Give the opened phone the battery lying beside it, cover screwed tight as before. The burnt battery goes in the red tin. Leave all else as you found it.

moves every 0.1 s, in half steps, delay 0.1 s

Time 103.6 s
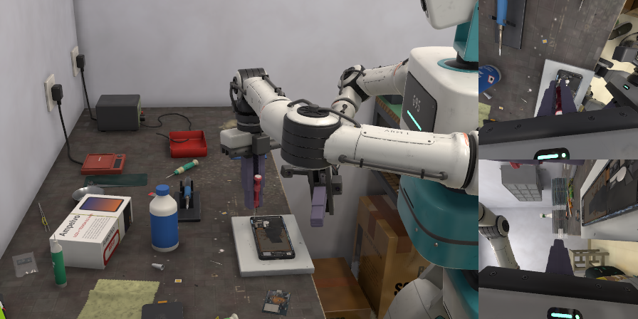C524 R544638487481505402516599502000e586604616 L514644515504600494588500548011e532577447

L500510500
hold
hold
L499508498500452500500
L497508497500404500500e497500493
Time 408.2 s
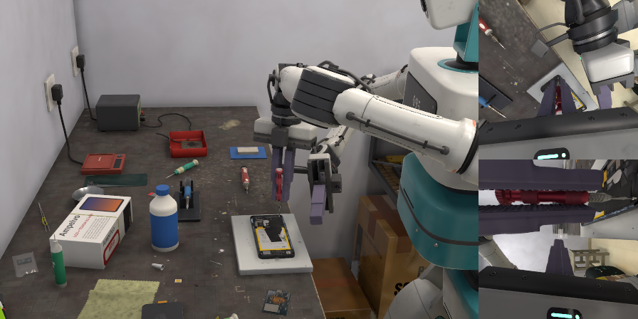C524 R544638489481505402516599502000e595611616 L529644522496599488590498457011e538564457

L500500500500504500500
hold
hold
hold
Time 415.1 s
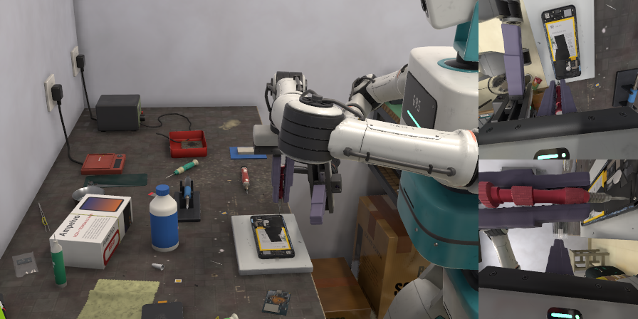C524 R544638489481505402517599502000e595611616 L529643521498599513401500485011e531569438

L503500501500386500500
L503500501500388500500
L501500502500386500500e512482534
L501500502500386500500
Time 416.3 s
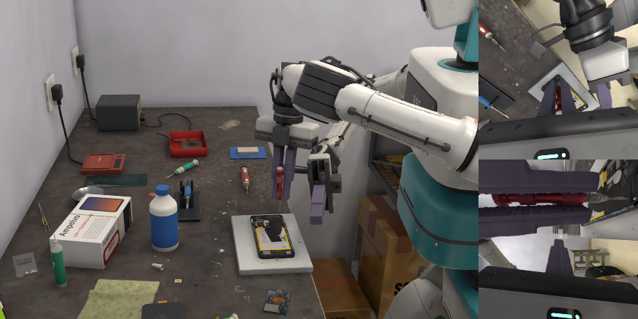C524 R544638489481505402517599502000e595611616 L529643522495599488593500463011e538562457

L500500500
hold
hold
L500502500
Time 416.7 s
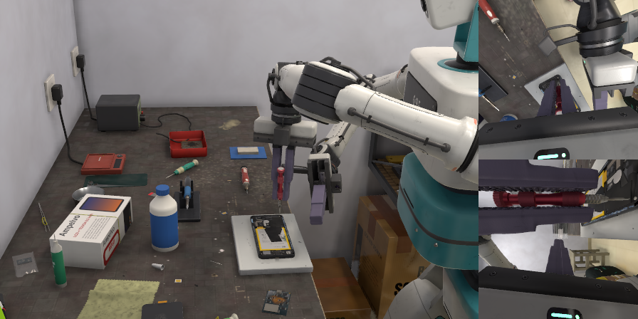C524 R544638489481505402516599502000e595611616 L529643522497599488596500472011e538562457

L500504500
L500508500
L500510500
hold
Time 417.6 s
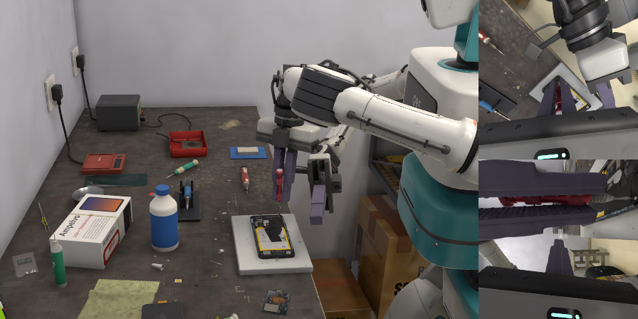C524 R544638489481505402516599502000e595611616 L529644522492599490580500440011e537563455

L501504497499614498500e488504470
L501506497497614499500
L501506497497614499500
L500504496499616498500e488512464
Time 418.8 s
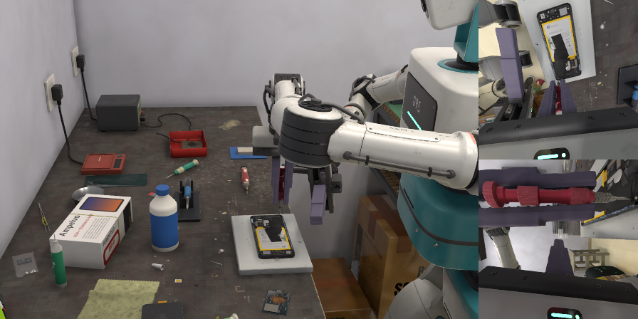C524 R544638489480505402516599502000e595611616 L529644521502599513401500513011e531573437

L498506501498616501500
L499506503501614502500
L499506503501614502500e506510532
L499504503500616500500
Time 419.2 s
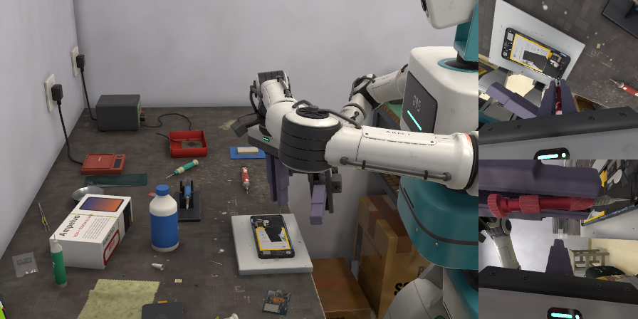C524 R544638489480505402516599502000e595611616 L529644521511599507446500584011e531576442

L499506503500616500500e511502537
L501504502502614499500
R500500500 L501504504502614499500
L501504504500614500500e511496528
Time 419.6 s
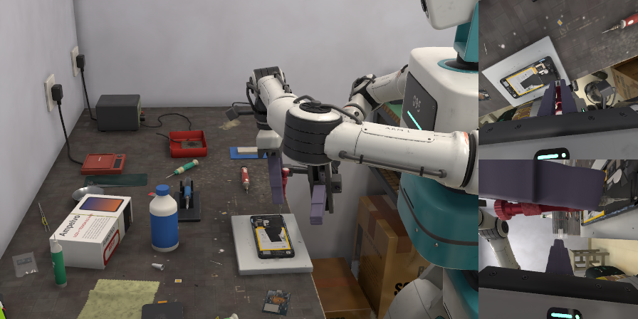C524 R544638489481505402517599502000e595611616 L528644522512599496530500595011e534577451

L503504503500616500500
L503504501500608500500
L502504499502566499500
hold
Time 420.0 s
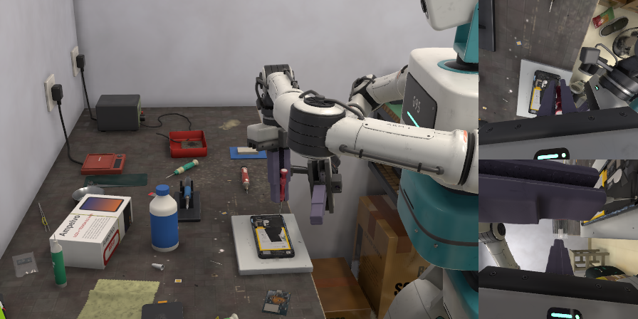C524 R544638489481505402517599502000e595611616 L529644522505599488592501540011e536576456

L500504500499504498500
hold
hold
L502498499
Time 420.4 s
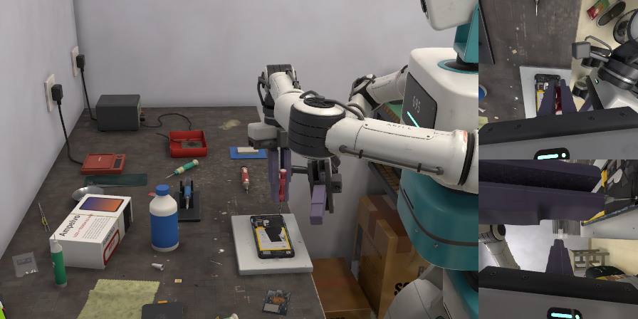C524 R544638489481505402516599502000e595611616 L529644522504599487595500530011e536576456

L500492500500492500500
L499492498500452500500e498492494
L499496498500408500500e495498487
L497500499500390500500
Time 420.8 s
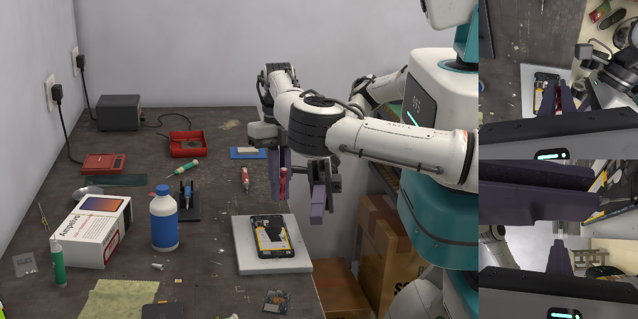C524 R544638489481505402516599502000e595611616 L529643522506599488589500545011e535576456

L500502500500388500500e491504471
L500500500501388502500
L499500498500388500500e489494463
L501500497500386500500
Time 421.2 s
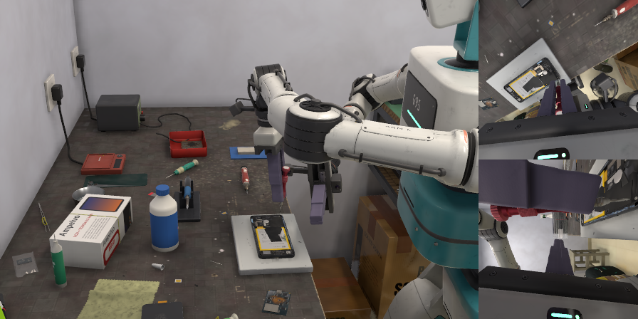C524 R544638489481505402516599502000e595610616 L529643522512599497524500597011e533576450

L499500498500386500500
L501500497500388500500e493490466
L501500497499388498500
L502500499499386498500
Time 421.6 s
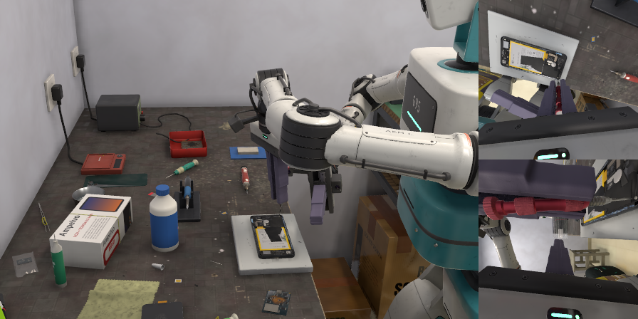C524 R544638489481505402517599502000e595611616 L529643521510599508441499581011e531575442

L500500500500386500500e500476483
L502498499500386500500
L502498499500386500500
L501500502499386498500
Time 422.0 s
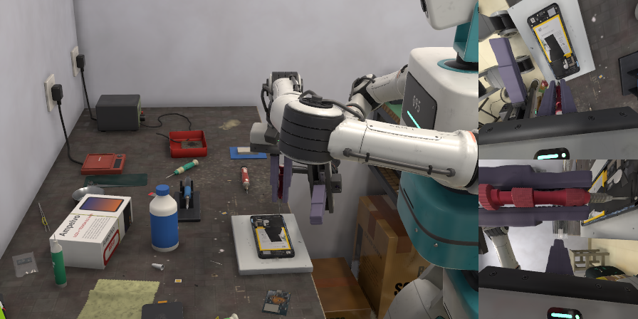C524 R544638489481505402516599502000e595611616 L529643521501599513400500507011e531570438

L503500501499386498500e507476523
L503500501500386500500
L503500501500386500500
L500500500500386500500e512482534
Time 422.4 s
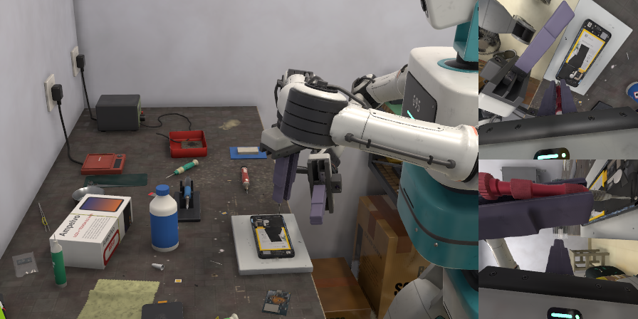C524 R544638489481505402516599502000e595611616 L529643522491599509431500428011e532565441

L499500503500386500500
L501500502500386500500
L501500502500388500500e514488535
L498500501501388502500
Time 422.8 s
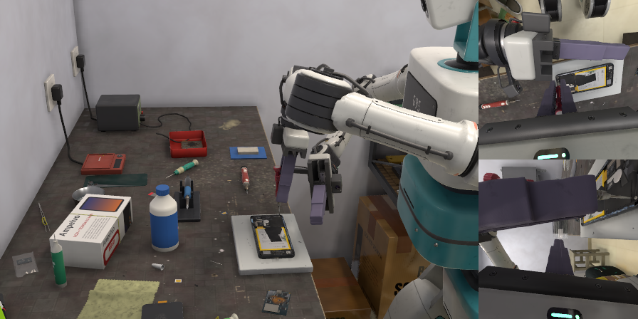C524 R544638489481505402517599502000e595611616 L530643522488599498512500401011e535563449

L498500501501386502500
L498500501500386500500e510502524
L498500501500394500500
L500500500501436502500
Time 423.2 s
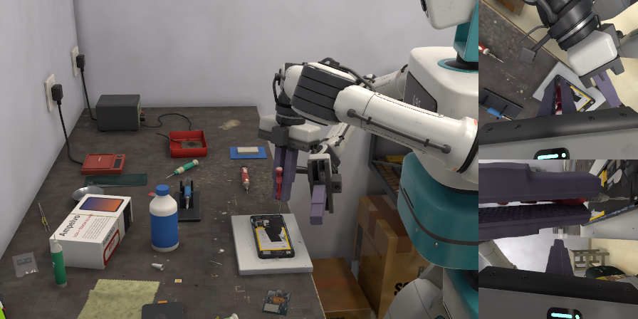C524 R544638489481505402517599502000e595611616 L529643522493599489584499445011e538562456

L501500502501480502500
hold
L500500500500500500500
hold
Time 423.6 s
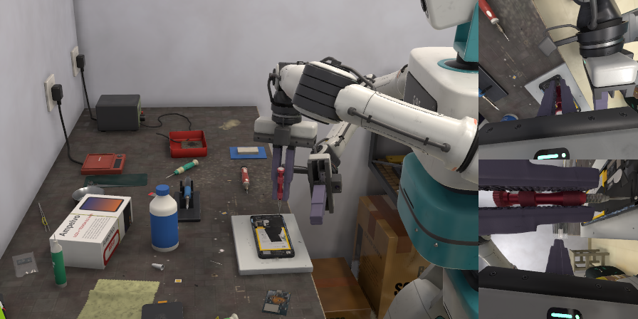C524 R544638489481505402516599502000e595611616 L529643522496599487596500472011e538562457

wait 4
L498504501
L498508501e495518498
L500510500e494520496
Le497510497
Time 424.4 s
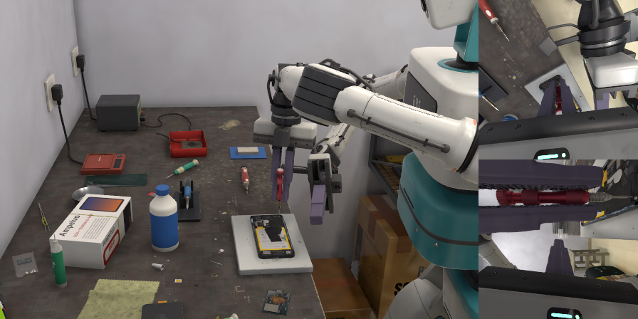C524 R544638489481505402516599502000e595611616 L529644522496599488596500471011e538564457

hold
hold
hold
L502504499500548500500
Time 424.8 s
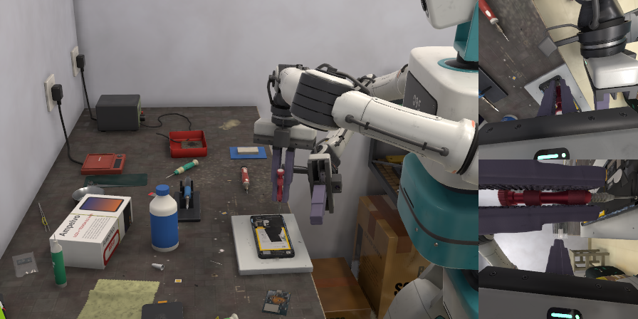C524 R544638489481505402516599502000e595611616 L529644522496599488596500472011e537565457

L502504499500596500500
L502504499499612498500e491502478
L502504499499614498500
L501504497499616498500e489500468
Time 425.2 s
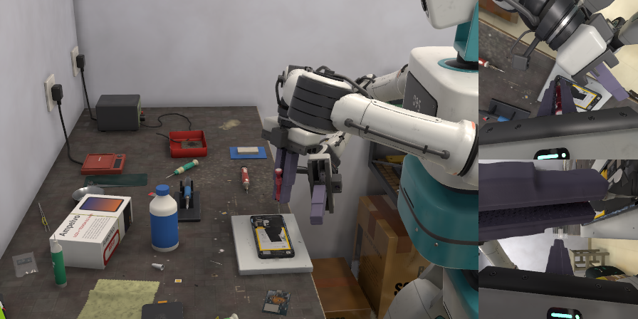C524 R544638489481505402516599502000e595611616 L529644522489599493556500417011e536565454

L501504497499616498500
L501506497497614499500
L501506497498614501500e489512468
L500506496499614498500
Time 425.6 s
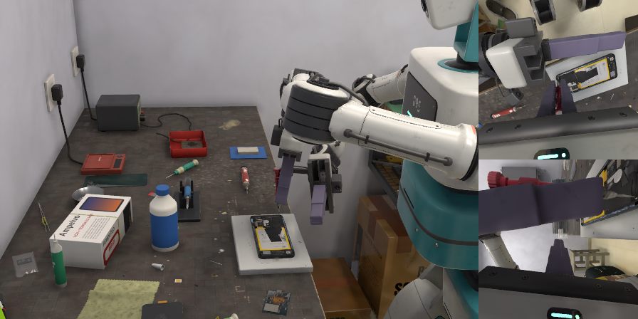C524 R544638489481505402516599502000e595611616 L529644522487599504473500404011e533566446

L499506496499616498500
L499506498498616501500e493518477
L499506498498614501500
L499506498497614499500
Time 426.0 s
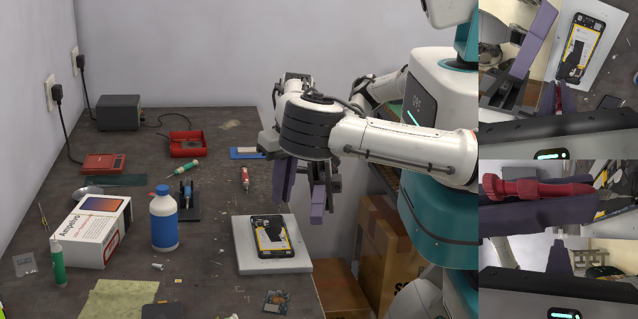C524 R544638489480505402516599502000e595611616 L529644521494599512409500460011e531570439

L499506498500616500500e497518499
L497506499500616500500
L497506499498614501500
L500506500498614501500
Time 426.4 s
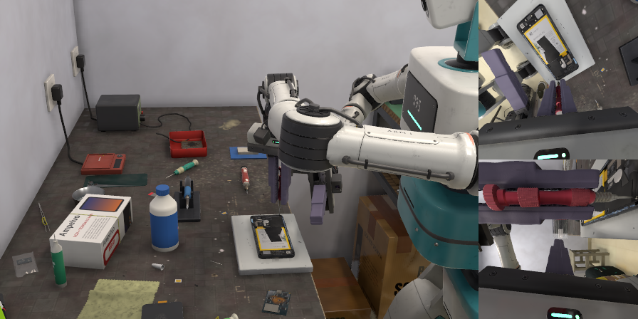C524 R544638489480505402516599502000e595611616 L529644521506599512410500544011e531574438

L500506500500614500500e505512528
L498506501500616500500
L499506503500616500500
L501506502501614502500e510502535
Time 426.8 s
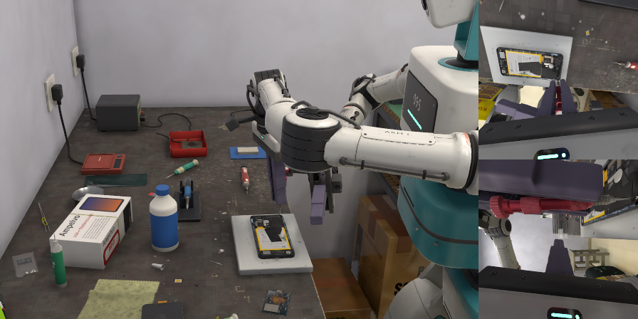C524 R544638489481505402516599502000e595610616 L528644522513599503477500597011e532577445

L501506502501614502500
L501504502500616500500
L501504502500616500500e510496530
L501504502502614499500
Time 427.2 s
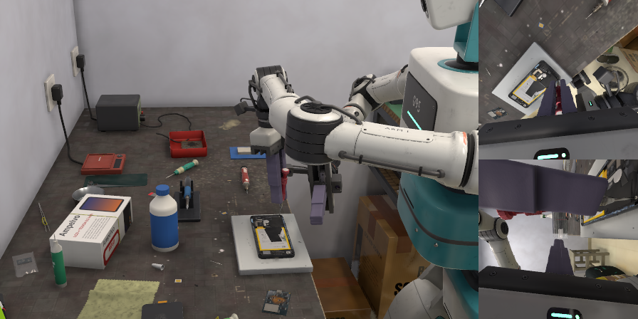C524 R544638489481505402517599502000e595611616 L529644522510599492560500580011e534578453

L501504502502606499500
L501504502500566500500
L500504500500524500500
hold
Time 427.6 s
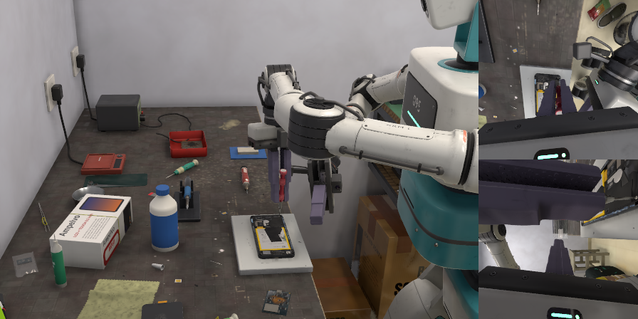C524 R544638489481505402516599502000e595611616 L529644522504599487595500531011e536577456

hold
L500498500
L500494500500492500500
L500492500500452500500e499494496
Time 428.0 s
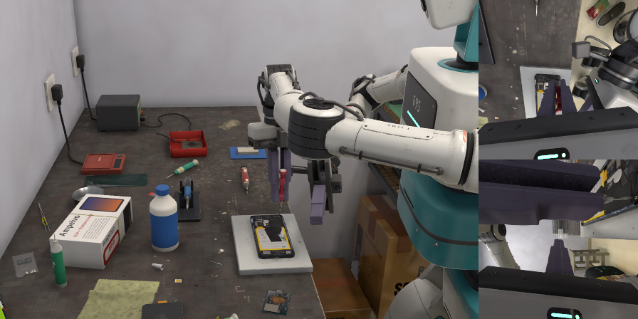C524 R544638489481505402517599502000e595611616 L529644522504599488595500531011e535577456

L500496500500408500500e496492491
L499500498500390500500
L499500498500388500500
L499500498500388500500
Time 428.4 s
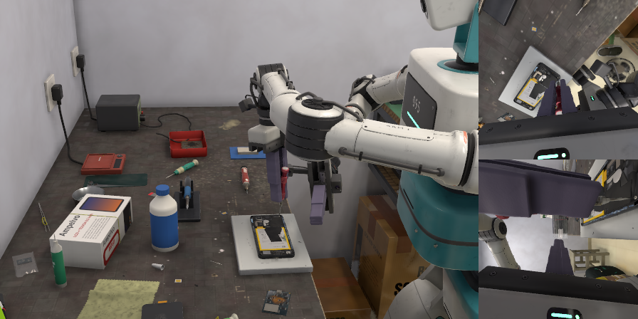C524 R544638489481505402517599502000e595611616 L529643522511599493554500584011e535576453

L499500498500386500500e489494468
L502500499500386500500
L502500499500388500500
L502500499500388500500
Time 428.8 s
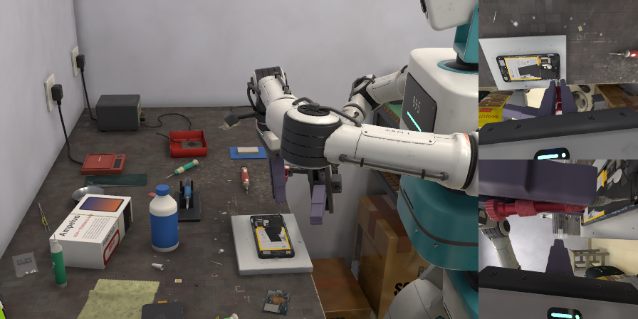C524 R544638489481505402517599502000e595611616 L529643522512599504470500595011e532576446

L499500498499386498500e494488470
L499500498499386498500
L502500499498386501500e500478483
L502500499498386501500
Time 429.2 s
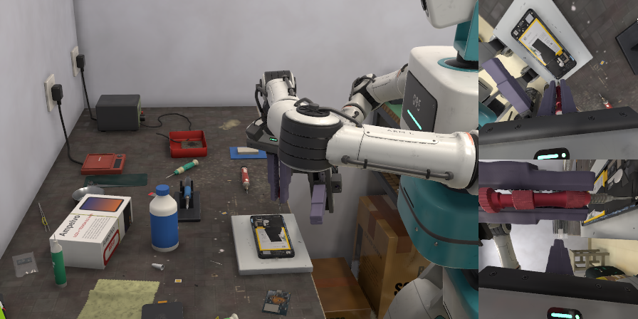C524 R544638489481505402516599502000e595610616 L529643521505599512408500538011e531574439

L500498500500386500500
L500500500500386500500e505474507
L503500501500386500500
L503500501500386500500
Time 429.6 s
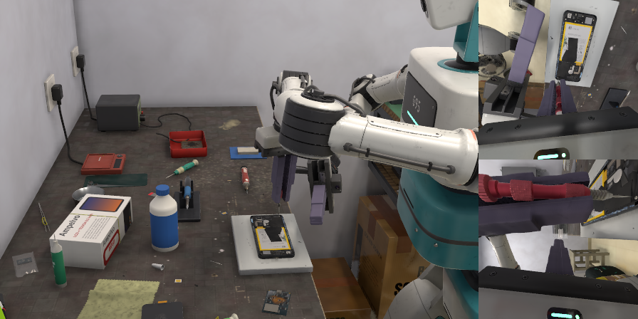C524 R544638489481505402517599502000e595611616 L529643521494599511411499453011e531569439

L503500501500388500500e509480529
L500500500502386499500
L500500500502386499500
L499500503500386500500e513490538
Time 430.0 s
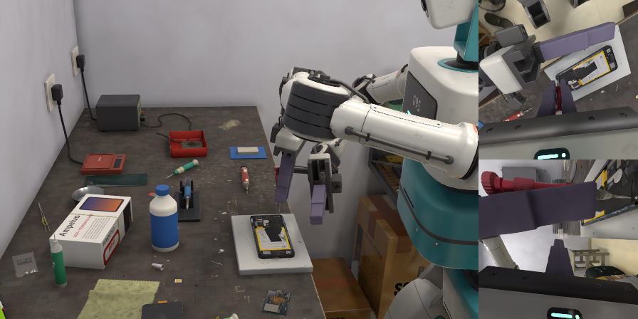C524 R544638489481505402516599502000e595611616 L529643522488599503479500402011e533565445

L499500503500386500500
L501500502501388502500e513492532
L500500500501388502500
L498498501500386500500
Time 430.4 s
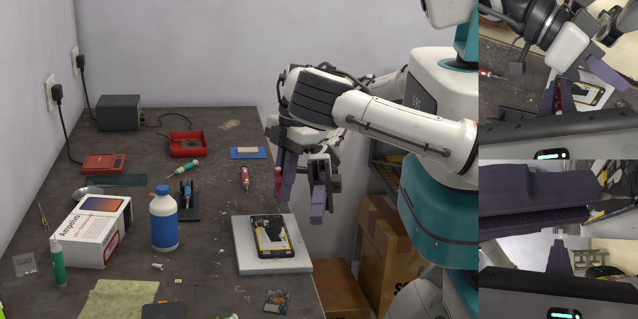C524 R544638489481505402517599502000e595611616 L529643522490599492561500421011e536563453

L500500500502394499500e507498519
L500500500501436502500
L500498500501478502500
L500500500
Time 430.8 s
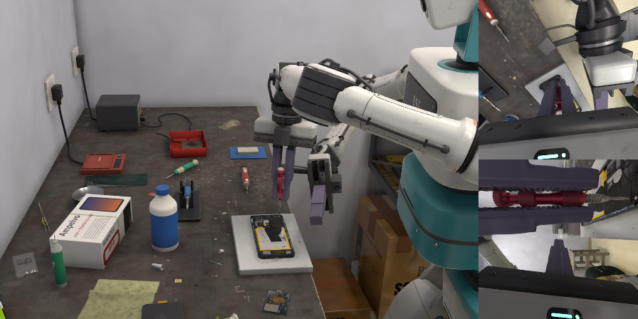C524 R544638489481505402517599502000e595611616 L529643522496599488596500471011e538563457

hold
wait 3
L498502501
L498504501
L500508500
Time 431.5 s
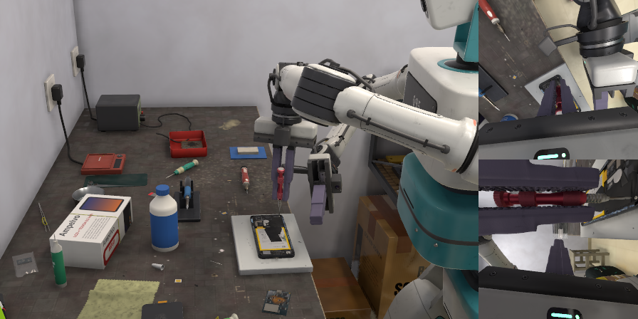C524 R544638489481505402516599502000e595611616 L529643522496599488596500472011e538563457

L500508500
L500506500
hold
hold
L502504499499548498500
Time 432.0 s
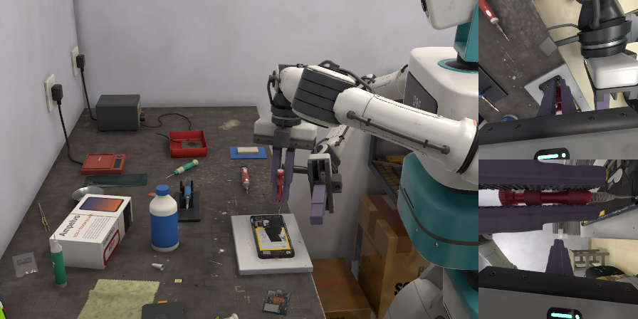C524 R544638489481505402516599502000e595611616 L529644522496599488596500472011e538563457

L502504499499598498500
L502504499500614500500e490500476
L502504499499614498500
L501504497499614498500e488504470
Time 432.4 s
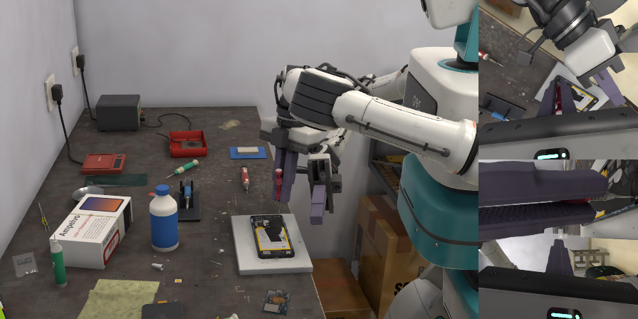C524 R544638489481505402516599502000e595611616 L529644522490599492565501424011e536564454

L501504497499614498500
L499504498500614500500
L499506498498616501500e488512466
L499506498497616499500
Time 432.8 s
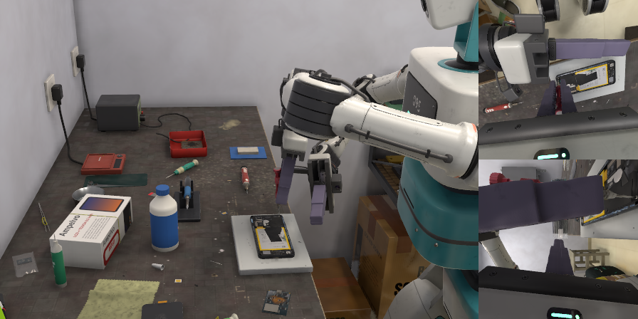C524 R544638489481505402516599502000e595611616 L529644522487599503483501401011e534565446

L499506498497614499500
L499506498500614500500e492518475
L497506499500616500500
L497506499500616500500
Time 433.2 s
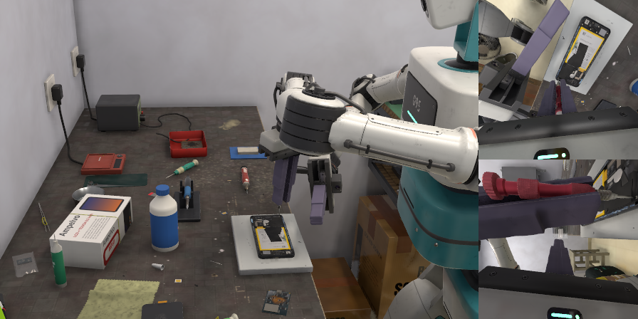C524 R544638489481505402516599502000e595611616 L529644521494599511414500450011e532568439

L497506499500614500500
L498506501500614500500e499520509
L498506501500614500500
L498506501501614502500
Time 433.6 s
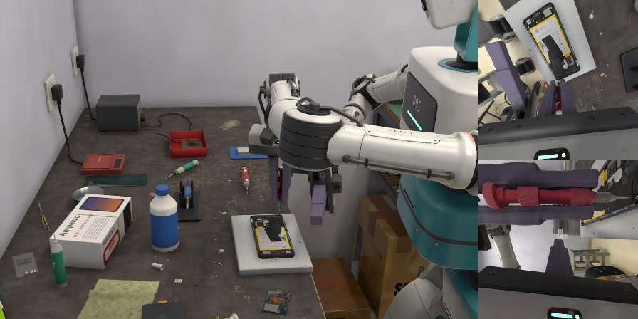C524 R544638489481505402516599502000e595611616 L529644521505599512406501534011e531574438

L499506503501616502500e505512528
L499504503501616502500
L499504503500614500500
L499504503500614500500e511504537
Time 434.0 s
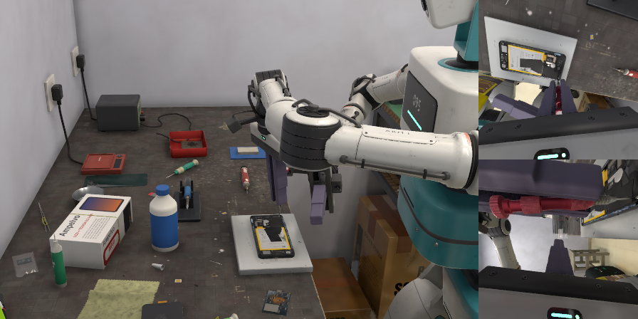C524 R544638489481505402516599502000e595611616 L528644522512599504466500594011e532576445

L501504502502616499500
L501504502502616499500
L501504502500614500500e510496526
L503504501500614500500
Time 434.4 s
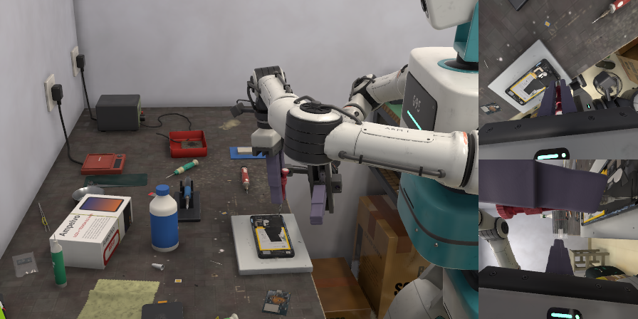C524 R544638489481505402517599502000e595611616 L528644522511599493551500586011e534577452

L503504501500608500500
L503504501501568497500
hold
L502504499500504500500
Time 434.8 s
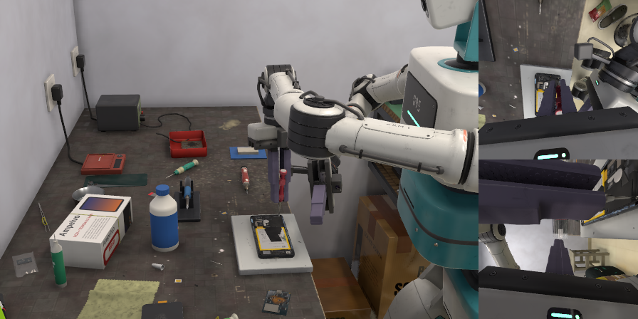C524 R544638489481505402516599502000e595611616 L529644522504599488595500532011e535577456

hold
hold
L500498500
L500492500499492498500
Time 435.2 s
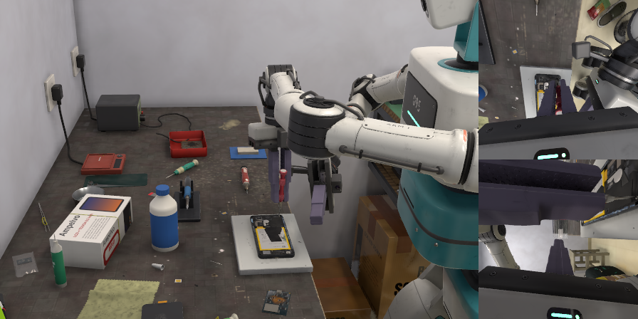C524 R544638489481505402516599502000e595611616 L529644522503599488595501530011e535576456

L500492500500452500500e499492492
L500496500500408500500e496494484
L499500498500390500500
L499502498500388500500
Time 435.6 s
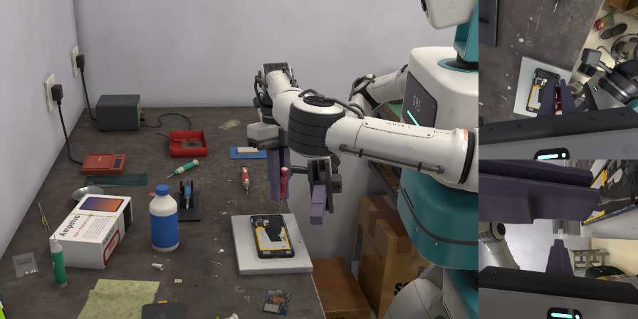C524 R544638489481505402516599502000e595611616 L529643522508599490578500563011e535576455

L500500500500388500500e490500470
L499500498500386500500
L499500498500386500500e489494463
L500500500500386500500
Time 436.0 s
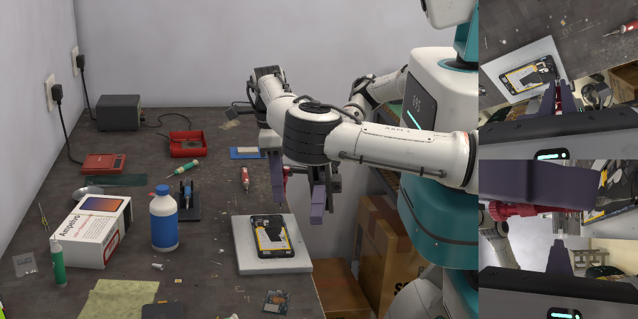C524 R544638489481505402517599502000e595611616 L529643522513599500502500600011e533576448

L502498499500388500500
L502500499500388500500e495484472
L499500498500386500500
L499500498499386498500
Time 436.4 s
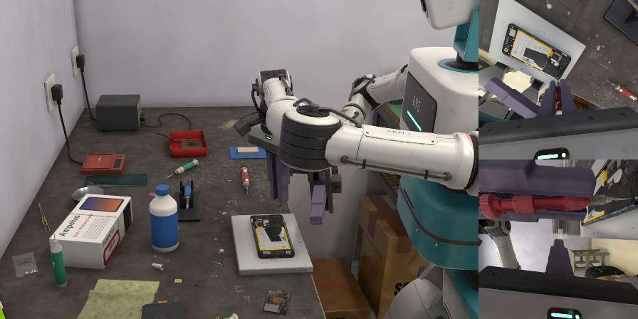C524 R544638489481505402517599502000e595611616 L529643522508599510425499566011e531574440

L502500499499386498500e501476493
L502500499500386500500
L503498501500386500500
L501500502499386498500
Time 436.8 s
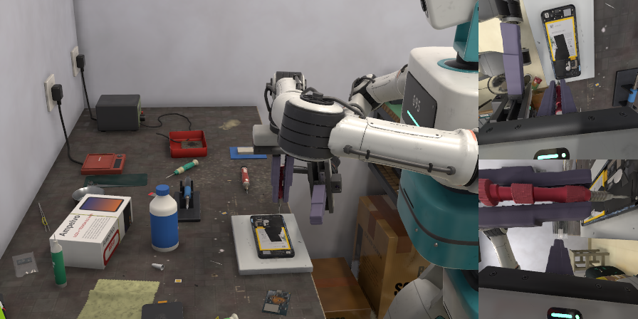C524 R544638489481505402516599502000e595611616 L529643521498599513401500485011e531569438

L501500502499386498500e509476529
L502500499500386500500
L500500500500386500500
L498500501500386500500
